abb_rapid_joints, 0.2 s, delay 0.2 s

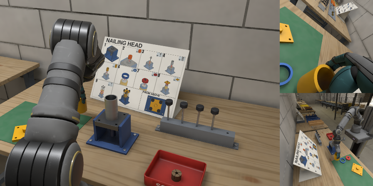R joints -16 47 9 77 34 35 -71, 543 288 114, 0 -1 -100, 38 92 -1, 51, tips 13 7 105, 20 70 106, 6 70 105. Torso joints 568. Base. Camera -177 -264 605, 82 33 -47, 38 -92 0
MoveAbsJ [-16.5,46.8,8.8,76.7,34.2,35.3,-71.0], vmax, fine, tool0;
g_MoveTo 50.7;
Set_thumb [12.6,6.8,104.7];
Set_index [20.3,70.4,105.5];
Set_middle [5.7,70.0,105.3];
Set_torso [568.3];
Set_base [0.0,0.0,0.0];

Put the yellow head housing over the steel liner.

MoveAbsJ [-15.4,29.0,2.0,88.3,33.4,42.2,-65.1], vmax, fine, tool0;
g_MoveTo 36.2;
Set_thumb [13.8,29.3,101.8];
Set_index [19.1,58.8,104.6];
Set_middle [5.5,58.4,103.2];
Set_base [-0.1,-0.1,0.0];
